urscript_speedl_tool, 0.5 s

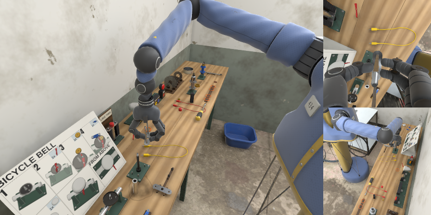R -51 570 638, 2 100 0, 100 -2 -4, 15, tips 0 -20 159, 15 18 160, -15 18 160. Base. Camera 736, 1 54 84, 100 -2 0

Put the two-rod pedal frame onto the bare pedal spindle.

speedl(in_tool([-0.103, -0.019, -0.007, 0.00, -0.02, 0.67]), a=5)
rq_move(255)
set_thumb([0.000, 0.000, 0.000])
set_index([0.000, 0.002, 0.000])
set_middle([0.000, 0.002, 0.001])
set_base([0.000, 0.000, 0.000])
